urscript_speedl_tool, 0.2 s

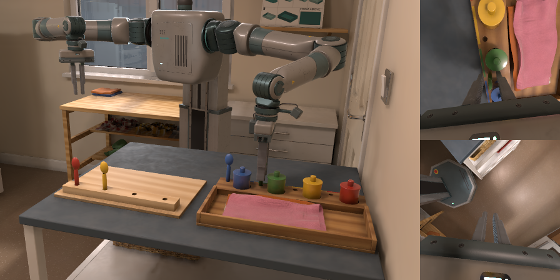R -527 316 1600, 0 100 0, -89 0 -46, 16. L 164 441 1072, 0 100 0, -24 0 -97, 36. Base. Camera 505, 1 30 95, 100 -3 0

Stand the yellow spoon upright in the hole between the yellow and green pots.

speedl(in_tool([0.000, 0.000, 0.000, 0.00, 0.00, 0.00]), a=5) # right
rq_move(222) # right
speedl(in_tool([-0.005, -0.004, -0.062, 0.00, 0.00, 0.00]), a=5) # left
rq_move(184) # left
set_base([0.000, 0.000, 0.00])
